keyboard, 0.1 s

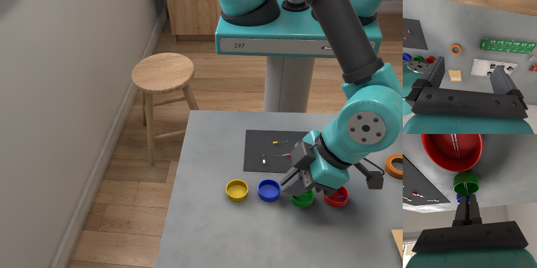R 120 541 382, -53 85 0, 1 1 -100, 4. L 406 370 492, 0 100 0, 98 0 -19, 94. Camera 584, -6 71 70, 100 9 0

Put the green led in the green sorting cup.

R> f2
